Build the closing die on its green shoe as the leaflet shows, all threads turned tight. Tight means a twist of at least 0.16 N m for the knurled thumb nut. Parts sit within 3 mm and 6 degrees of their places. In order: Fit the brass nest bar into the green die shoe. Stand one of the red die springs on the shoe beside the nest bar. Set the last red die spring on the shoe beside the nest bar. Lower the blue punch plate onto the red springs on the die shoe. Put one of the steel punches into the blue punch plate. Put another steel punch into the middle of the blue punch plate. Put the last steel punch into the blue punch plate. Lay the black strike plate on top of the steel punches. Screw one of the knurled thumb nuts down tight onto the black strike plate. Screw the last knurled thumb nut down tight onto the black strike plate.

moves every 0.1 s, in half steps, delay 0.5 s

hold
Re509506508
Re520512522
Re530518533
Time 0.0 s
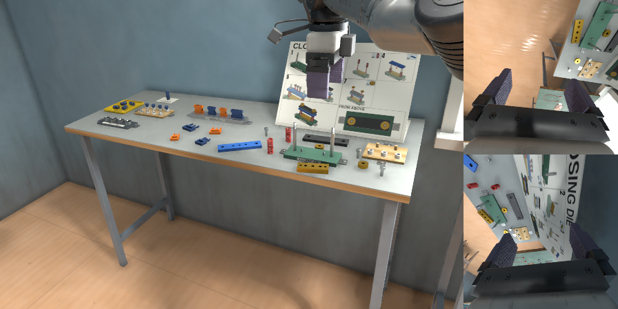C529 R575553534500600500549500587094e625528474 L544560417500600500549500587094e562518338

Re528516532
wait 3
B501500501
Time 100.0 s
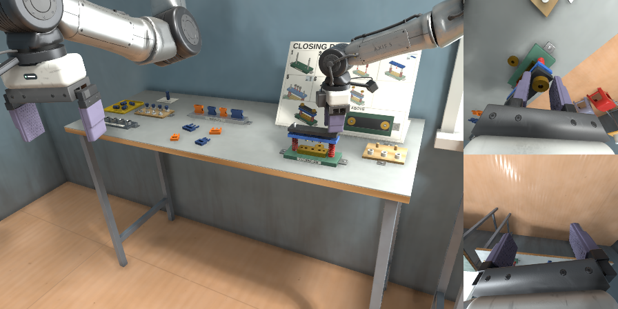C529 R435553367500600500401500516094e468532438 L563604468500600500498500400036e622521424

L500500500500390500500
L500500500500390500500
L500500500500392500500
L500500500498392500500
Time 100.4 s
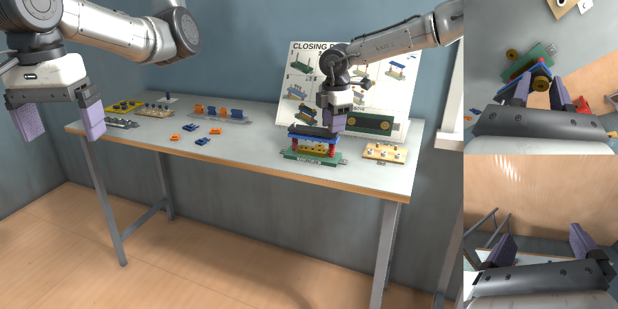C529 R436553367500600500401500516094e468532438 L563604468500600500539500408036e628523432

L500500500498392500500
L500500500500390500500
L500500500500390500500
L500500500500390500500
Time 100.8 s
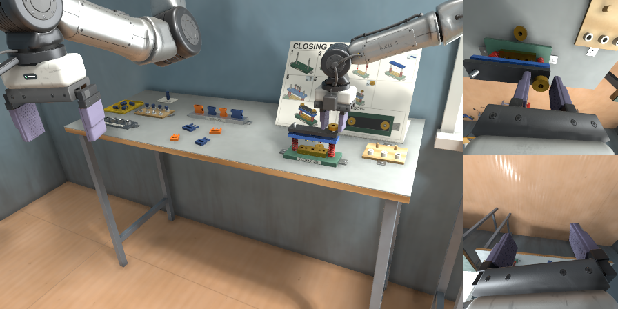C529 R435553367500600500401500516094e468532438 L563604467500600500593500464036e634524445

L498500502500390502500
L498500500498392502500
L500500500500392500500
L500500500500390500500
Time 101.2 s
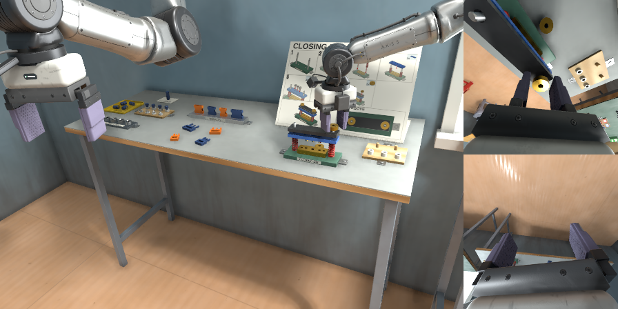C529 R435553367500600500401500516094e468532438 L563604467500600500591500542036e637525458

L500500500500390500500
L500500502500390500500
L498500500500392500500e487502565
L500500500500392500500
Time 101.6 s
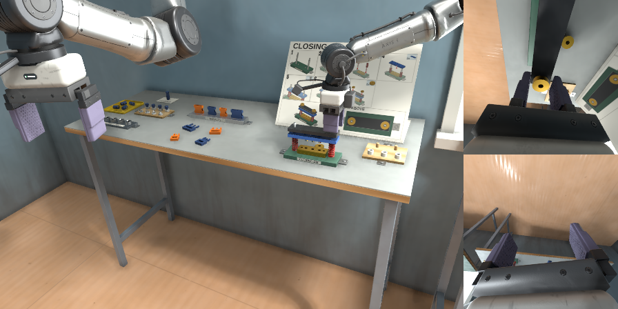C529 R436553367500600500401500516094e468532438 L563604467500600500534500594036e638526471

L500500500500390500500
L500500502500390500500
L498500500498390500500
L498500500498392500500e457498581
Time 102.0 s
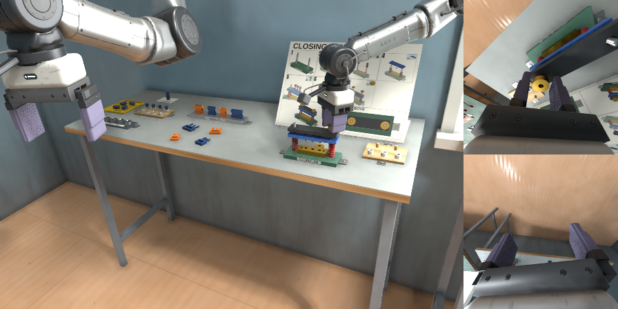C529 R436553367500600500401500516094e468532438 L563604468500600500456500590036e636526485

L500500500500392500500
L500500500500390500500
L500500500500390500500
L500500502500392500500e418492579
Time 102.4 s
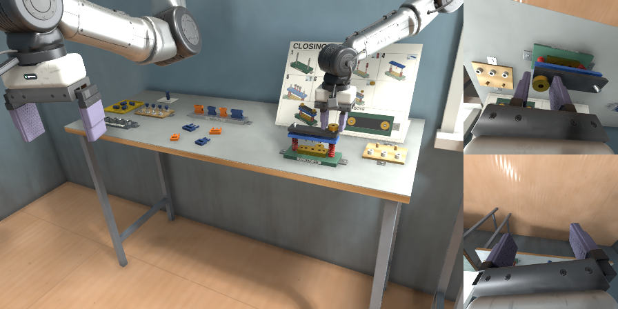C529 R436553367500600500401500516094e468532438 L563604468500600500405500530036e630526502

L500500500500392500500
L500500498498392500500
L498500500500396500464e394488558
L498500502500428500500
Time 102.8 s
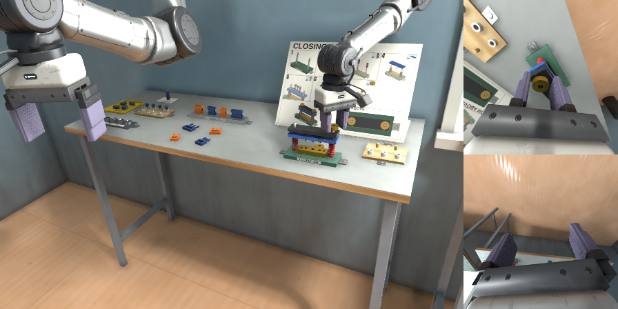C529 R436553367500600500401500516094e468532438 L563604467500600500412500453036e616525520

L500500500500462498500
hold
hold
L502500500500500500500
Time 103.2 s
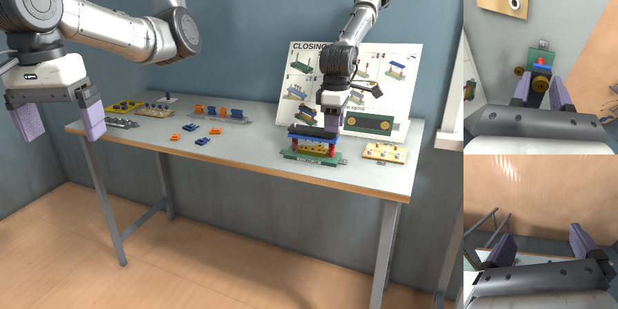C529 R435553367500600500401500516094e468532438 L563604467500600500472500404036e596523534

hold
hold
hold
L500500500500524500500
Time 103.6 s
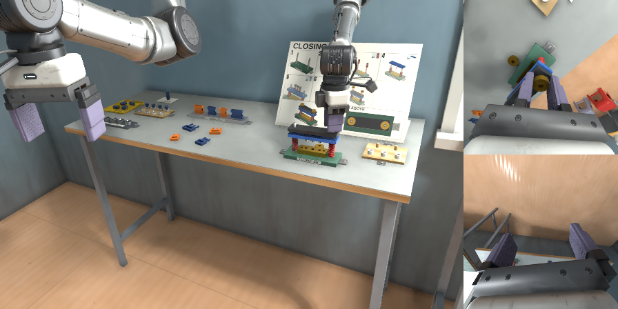C529 R435553367500600500401500516094e468532438 L563604468500600500498500400027e590522536

L500500500500552500500e558506475
L500500498500578500500
L500500498498598500500e601512443
L500500498498608500500
L500500498500610500500
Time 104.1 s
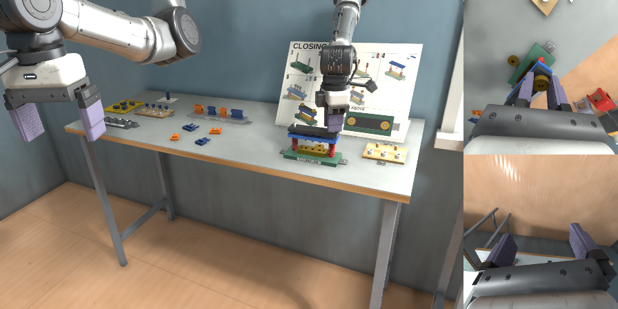C529 R435553367500600500401500516094e468532438 L563604468500600500492500400027e592522535

L500500498500610500500e585506413
L500500498500610500500
L500500498500610500500
L498500498500610500500
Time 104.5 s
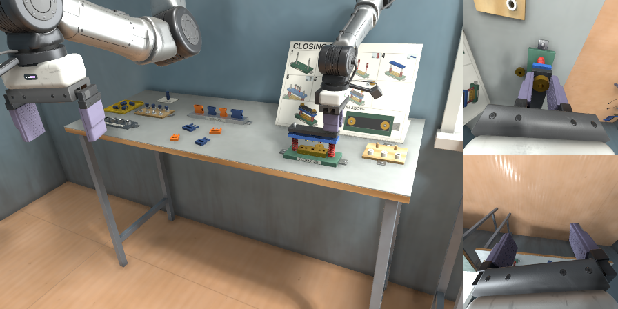C529 R436553367500600500401500516094e468532438 L563604468500600500433500426027e611525524

L498500498500612500500
L498500498500612500500
L498500498500610500500
L498500498500610500500
